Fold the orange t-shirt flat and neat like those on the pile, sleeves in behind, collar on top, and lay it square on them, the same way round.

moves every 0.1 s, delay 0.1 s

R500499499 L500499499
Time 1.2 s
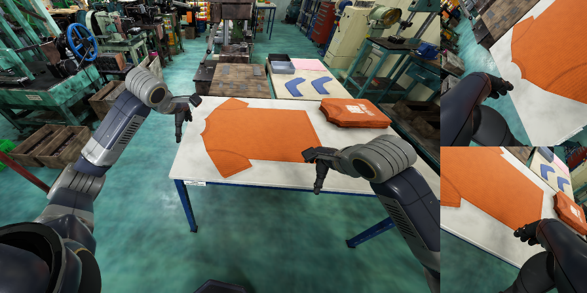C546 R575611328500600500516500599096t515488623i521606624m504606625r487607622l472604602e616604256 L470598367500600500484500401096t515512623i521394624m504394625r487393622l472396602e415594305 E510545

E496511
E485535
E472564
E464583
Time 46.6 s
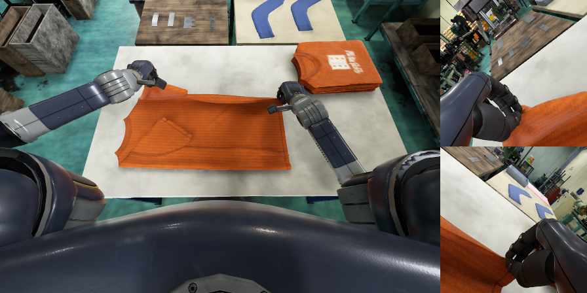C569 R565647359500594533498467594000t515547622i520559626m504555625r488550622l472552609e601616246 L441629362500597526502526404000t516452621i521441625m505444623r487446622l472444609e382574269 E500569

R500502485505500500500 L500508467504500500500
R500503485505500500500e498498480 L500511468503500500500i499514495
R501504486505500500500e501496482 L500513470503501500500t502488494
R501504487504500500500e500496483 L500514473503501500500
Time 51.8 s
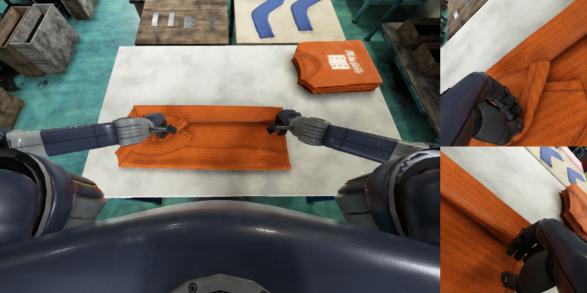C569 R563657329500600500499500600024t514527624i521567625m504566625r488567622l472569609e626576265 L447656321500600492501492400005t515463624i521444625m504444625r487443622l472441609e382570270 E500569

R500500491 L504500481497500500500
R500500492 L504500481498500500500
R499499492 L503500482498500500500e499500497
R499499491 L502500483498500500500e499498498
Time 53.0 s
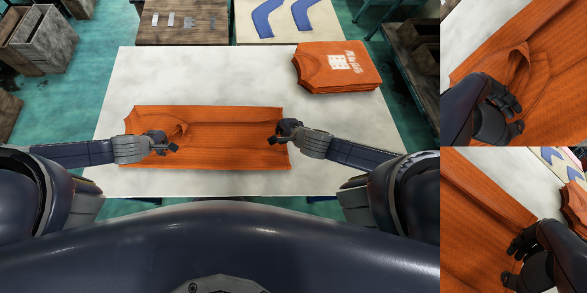C569 R563656320500600500499500600024t514527624i521567625m504566625r488567622l472569609e628577257 L450655303500598482502482402010t515466624i521441625m504441625r487440622l472438609e380570264 E500569

R502480494 L499478495499500500500
R502477494e505479500 L499474495498500500500t500504500i500497500m500496500r500496500l500496500e498476503
R502474495 L499472496e499472504
R501475497 L500473497
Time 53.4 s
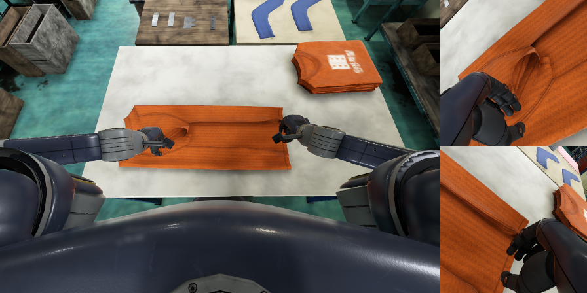C569 R564648318500600500499500600024t514527624i521567625m504566625r488567622l472569609e630570256 L449646301500598480502480402017t514469624i521437625m504437625r487437622l472435609e379562264 E500569

R501485497 L500484498i500499500
R500495498 L500495499499500500500
hold
hold
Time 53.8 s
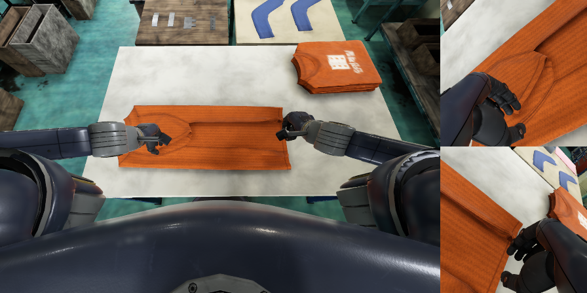C569 R564641317500600500499500600024t514527624i521567625m504566625r488567622l472569609e631565256 L449639301500598479502479402020t514470624i521436625m504435625r487435622l472433609e378555264 E500569

hold
hold
L499500498
R499500498
hold
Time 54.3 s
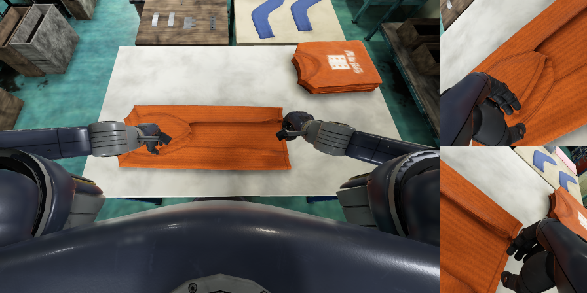C569 R564642317500600500499500600024t514527624i521567625m504566625r488567622l472569609e631565256 L449639300500598479502479402020t514471624i521436625m504435625r487435622l472433609e378555264 E500569

hold
hold
R493499501499494500500t501501500i500499500m500499500r500499500l500499500 L491500505502498501500t501498500i500501500m500501500r500501500l500501500
R486499503499489499500i500501500m500501500r500498500 L482500511504496501500t501494499i500503499m500502499
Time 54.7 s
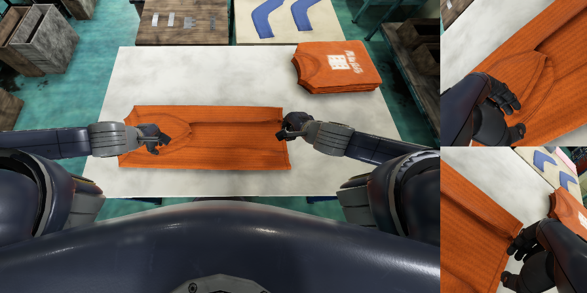C569 R563642317500600500498500600024t514527624i521567625m504566625r488567622l472569609e630565256 L449639301500598479502479402020t514471624i521436625m504435625r487435622l472433609e378555264 E500569

R484500504499487498500t501505499i500498500m500499500 L479500512504495501500t501499500i500501500m500501500
R484500504498486499500t500502500m500498500l501499500 L480500512504494501500t501495499i500503500m500501500r500501500l500501500
R485500504498486499500t500504499m500499500 L481500512504494501500t500501500i500499500m500499500
R485500503499487499500t500500501i500498500m500498500r500499500l500498500 L482500511504495501500t500496499i500502499m500501499r500502500l500501500e499498489
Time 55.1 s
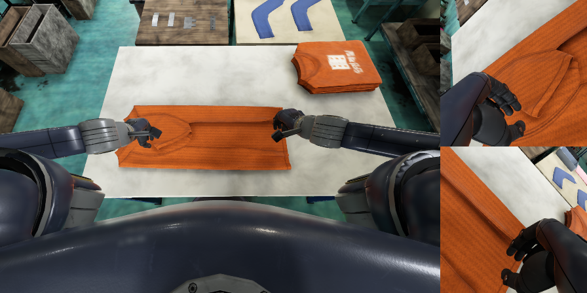C569 R556642319502600497477503597019t515530624i521565625m504565625r488565622l472568609e629561265 L440639307500599485511485402014t516466623i521438625m504437625r487436622l472434609e377553257 E500569

R486500503499487499500t500503500m500499500 L483500510504495502500t500502501i500500501m500500501r500501500e499499492
R486500503499487498500t500500501m500498500r500498500l500498500 L484501510505494502500t500497500i500503500m500501500r500501500l501501500e498503492
R486501503499487498500t500503499i500498500 L484501510505494501500t500502501i500499501m500499501
R487501502499487499500t500499500m500498500 L484502509504495501500t500494498i500503498m500503499r500501500l500501500
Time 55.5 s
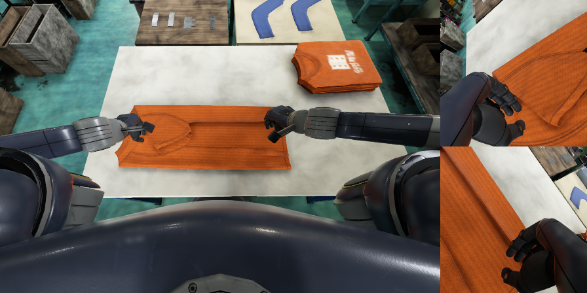C569 R550642321506600497458506591016t515532624i521563625m504563625r488564622l472566609e626556275 L432640312499600492519492402012t516465623i521440625m504437625r487437622l472435609e377554253 E500569

R488501502498487499500t500504499m500499500e488482523 L485502508504495501500t500501500i500501500m500501500l500501500
R489501502498487499500t500498500i500501500m500501500r500499500l500499500e487480523 L486502508504494501500t500497499i500503499r500501500l500501500
R489501502499486499500t500503500i500498500m500499500e486481521 L487502508504495502500t500503501i500498501r500501500l500501500
R490502502499487499500t500499501i500499500r500498500l500498500 L487502507504495502500t500497500i500501500m500501500r500501500l500501500
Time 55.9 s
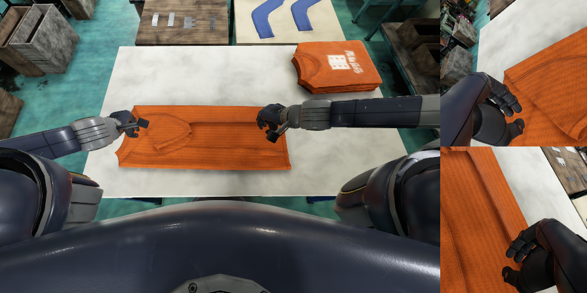C569 R545643322509600495441509580014t515533624i521562625m504563625r488563622l473565609e622549285 L426641316498600497527498404009t516464623i521441624m504438625r487438622l472436609e376556249 E500569

R490502501498487499500t500503500i500498500l500499500 L489502507504494501500t500503501i500498501m501500500r500501500
R490501501498487499500t499500500m500498500l500499500 L490502507505494501500t500496499i500503499m500502499r500501500l500501500
R491501501499487499500t500503499i500498500m500499500l500499500 L489503506505495502500t500502500i500499500m500500501r500501500
R493502501499488499500t500499500i500499500e480485517 L491503504504495501500t500496499i500503499m500501500
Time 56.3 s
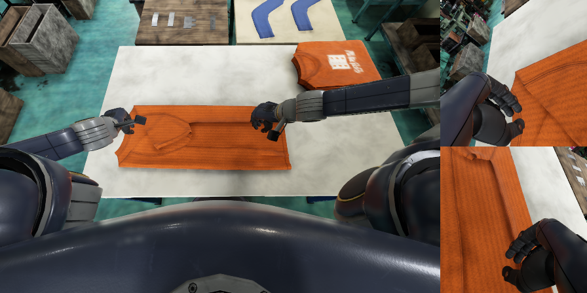C569 R540643323511599495426512566011t515534624i521560625m504561625r488561622l472563609e614540294 L420642320495600503535505406008t516463623i521441625m504439625r487439622l472437609e377560246 E500569

R496501501500492499500e495498506 L495501502t501491498i500504499m500502500
Re508515495 Lt501488496i500506498m500503498
Re516524488 L501499499500500501500t499506502i500497501m500499500
Re517527486 Lt499509503i500496502m500500501
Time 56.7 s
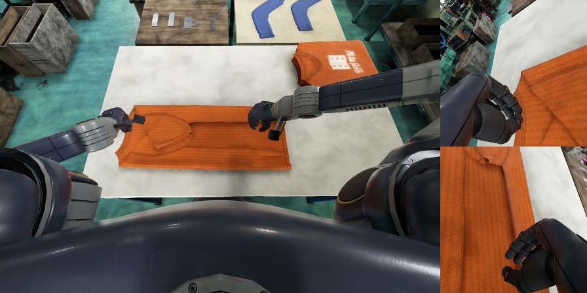C569 R539644323513599496420513559011t515534624i521559625m504560625r488561622l472563609e612539296 L418643321495600506538507408000t516456621i521445624m504441624r487440622l472438609e377563245 E500569

Re517530484
Re515533483
Re513534482
Re510535482
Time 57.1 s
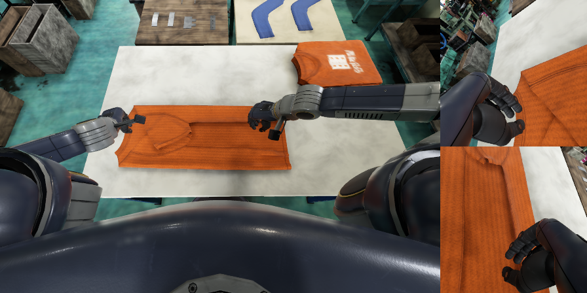C569 R539644323513599496420513559011t515534624i521559625m504560625r488561622l472562609e619552289 L418643321494600506538507408009t515465624i521440626m504441625r487440622l472438609e377563245 E500569

Re507538481
Re504541480
R498500500499497500500t500501500i500499500r500499500e500529489 L498500500501499500500i500501500r500501500l500501500
R495501500499492499500t500506498i500497499m500499499e496509504 L495502502503496501500
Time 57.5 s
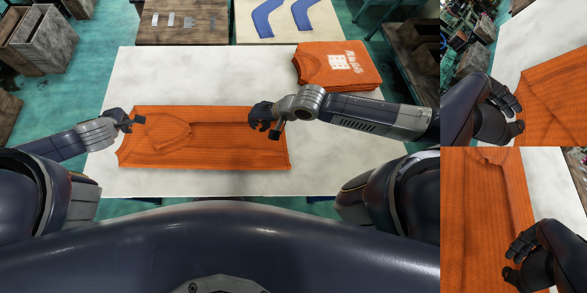C569 R539644323513599496420513558011t515534624i521559625m504560625r488561622l472562609e623569280 L418643321494600506538508408010t515465624i521441626m504441625r487440622l472438609e377563245 E500569

R494502501499488498500t500501500i500499500m500499500r500498500l500499500 L493504504504495501500t500499500m500501500l500501500
R494503501499487498500t500505499i500497499m500498500 L493504504504495501500
R494503501499487499500t500498501i500501501m500501501l500498500 L494504503504494501500i500501500m500501500r500501500l500501500
R495503500498486499500t501506498i500497499m500499499 L495504502504494501500
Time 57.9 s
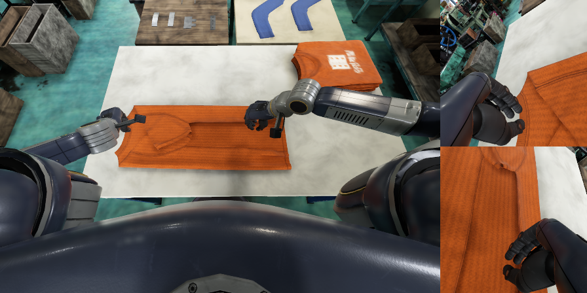C569 R537645324516599496412516545007t515537623i521558625m504559625r488559622l472562609e621570284 L416644323492599510544512411008t515465624i521441626m504442626r487441622l472439609e378567244 E500569

R496503500498486499500t500498500i500501500m500499500r500499500 L496504502504495502500t500499500i500501500m500501500r500501500l500501500e503513501
R497503500499487499500t500504499i500497499m500498499l500499500 L497504501504495502500r500501500e503512501
R498503500499487499500t499495502i500502501m500501501r500498500l500499500 L498505501504495501500t500497499i500503499r500501500l500501500e504514500
R498503499498487499500t500504499i500498499m500500499 L498505500504494501500t500499500i500501500m500501500e504516499
